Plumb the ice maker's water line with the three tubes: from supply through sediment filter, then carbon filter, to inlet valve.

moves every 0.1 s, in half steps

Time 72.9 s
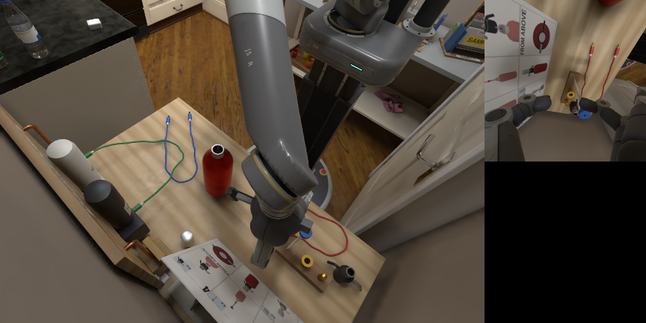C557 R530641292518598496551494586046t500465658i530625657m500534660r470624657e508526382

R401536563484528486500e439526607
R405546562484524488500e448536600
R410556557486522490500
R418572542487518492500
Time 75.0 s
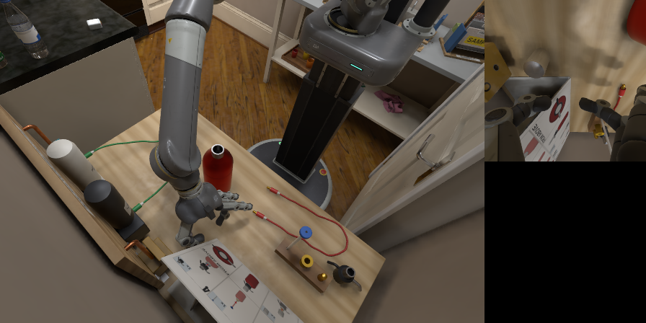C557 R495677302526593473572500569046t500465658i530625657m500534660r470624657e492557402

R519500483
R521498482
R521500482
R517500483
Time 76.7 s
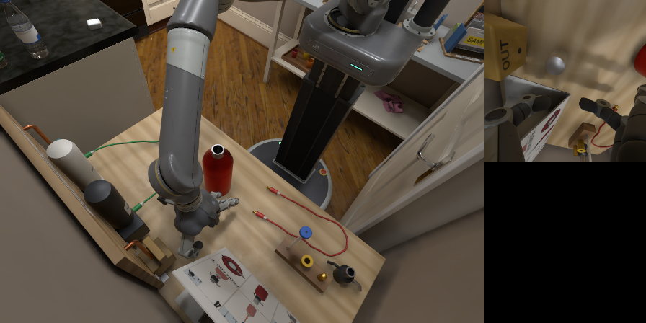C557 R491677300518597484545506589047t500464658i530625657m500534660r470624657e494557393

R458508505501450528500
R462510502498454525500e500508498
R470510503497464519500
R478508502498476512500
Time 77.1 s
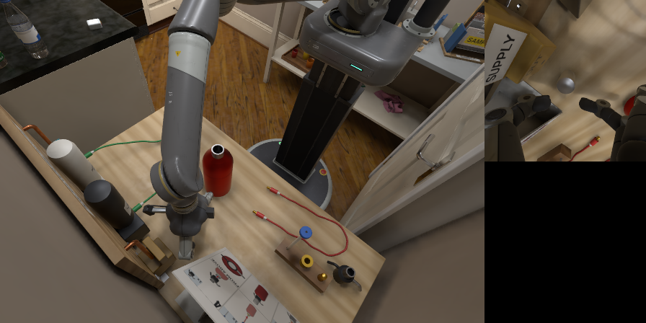C557 R482679302503599488505512599047t500464658i530625657m500534660r470624657e494558393

R488504500499488508500
hold
R500500500
hold
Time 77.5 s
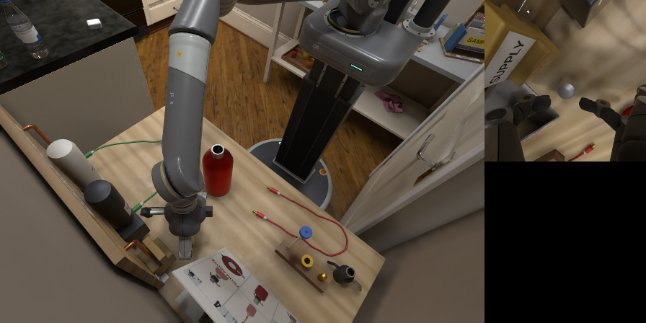C557 R480680302500599488499512599047t500464658i530625657m500534660r470624657e494558392

R498502500
R492510499
R488520498
R489530498
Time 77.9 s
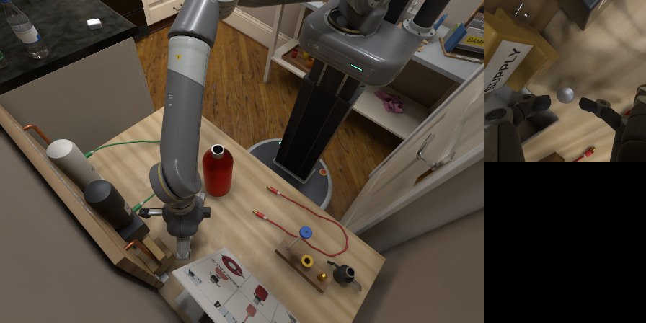C557 R478682302500599488499512599047t500464658i530625657m500534660r470624657e495561392

R494532499498500500500
R498528500
R498520500
R500510500500500500500
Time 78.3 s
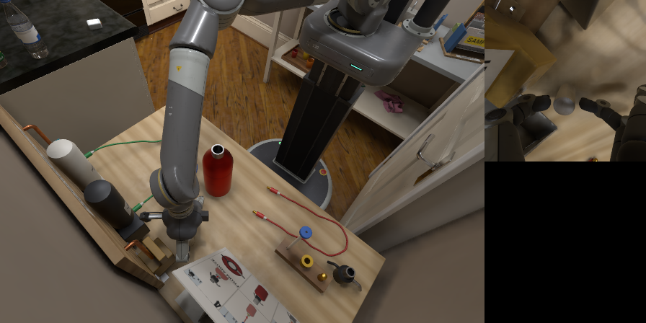C557 R477688301500599487499513599047t500464658i530625657m500534660r470624657e495565391

hold
hold
Rt500503499m500496500
Rt500504499m500495500
hold
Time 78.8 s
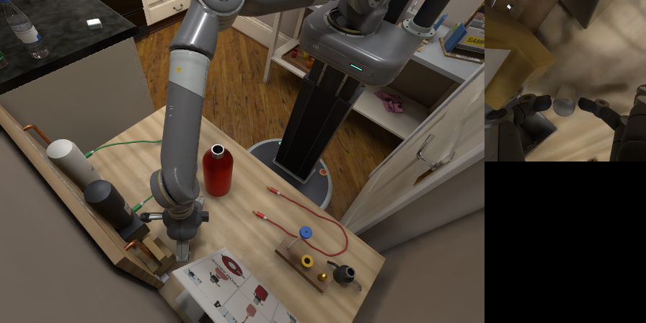C557 R478689301500599487499513599044t500465658i530625657m500532660r470624657e495566391

Rt500506500m500495500
Rt500506500m500495500
Rm500495500
Rt500499500m500500501
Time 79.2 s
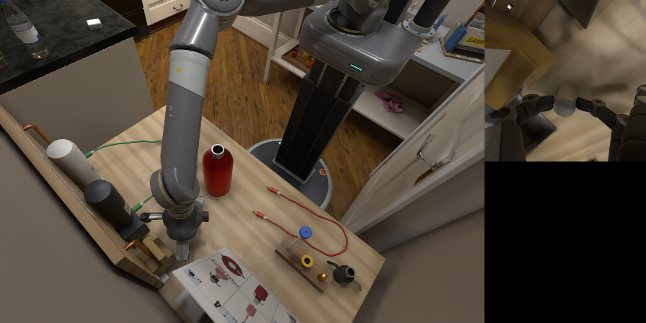C557 R477688301500599487499513599033t500471658i530625657m500527660r470624657e495565391

Rt500500499i500499501m500497498r500498501
Rt500503498i500495504m500493496r500493506
Rt500505498i500492507m500491496r500493506
Ri500493506r500492506
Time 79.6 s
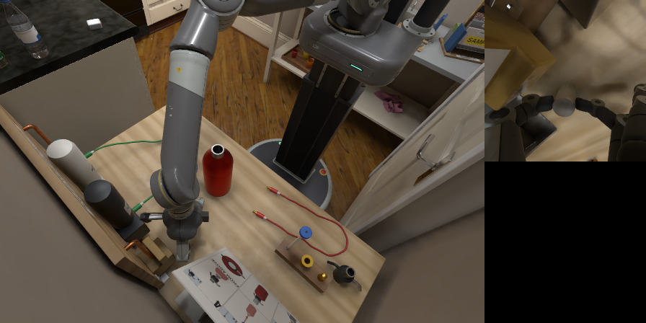C557 R478689301500599487499513599032t500470657i530620661m500525659r470619661e495566391

Rt500506498i500492506m500491497r500492506
Ri500492506r500492506
Rt500506498i500493505r500492505
Ri500492505r500492505
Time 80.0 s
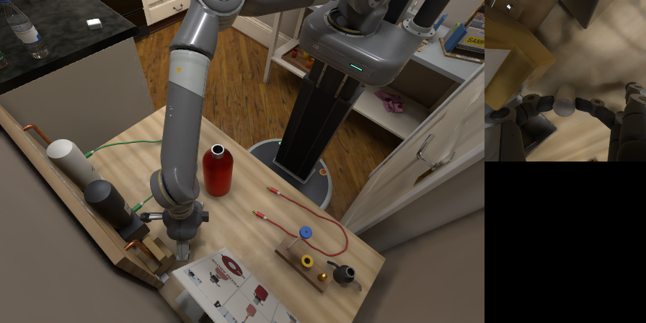C557 R477689301500599487499513599031t500471657i530611668m500525659r470610668e495566391

Rm500491497r500492505
R504492497500502500500i500495503r500492505
R509486494500506500500i500495503r500492504
R517488491500510500500
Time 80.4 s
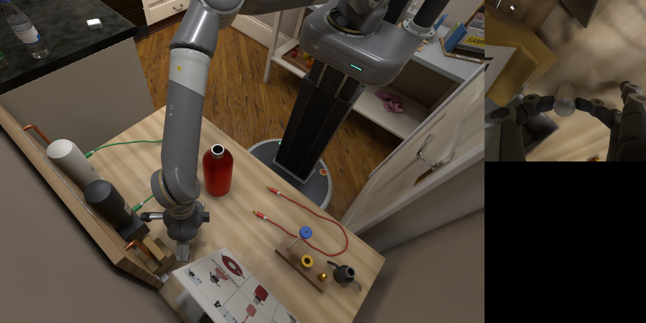C557 R478687301500599487501513599031t500471657i530604672m500525660r470600674e495564390

R524492488500514500500
R528496485500516500500i500498501r500497501
R530500485500516500500
R526502488500514500500
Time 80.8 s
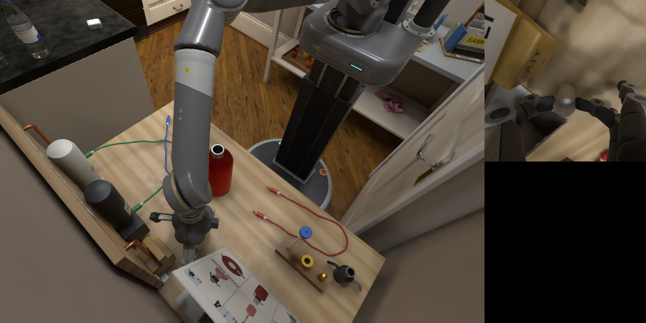C557 R484686298499599487513513598031t500471657i530601674m500525660r470595676e497561386

R521504490500512500500i500498501
R513508494500508500500
R508510497500504500500
R504508499
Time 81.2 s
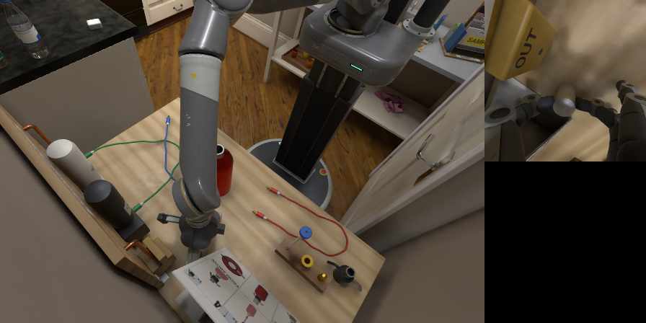C557 R487688296498599487519513597031t500471657i530600675m500525660r470595676e498560384

hold
hold
hold
hold
R500500500t500503499m500495498
